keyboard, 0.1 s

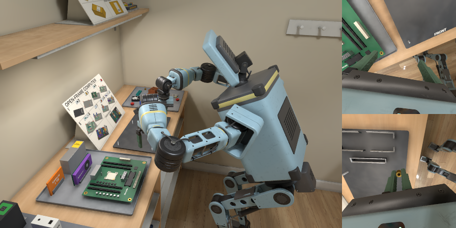R -32 713 1221, 0 100 1, 100 0 5, 13. L -85 680 932, 1 100 -1, 78 0 62, 110. Base. Camera 786, 1 50 87, 100 -2 0

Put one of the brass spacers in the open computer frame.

R> a2 f6 s6 q1 x13
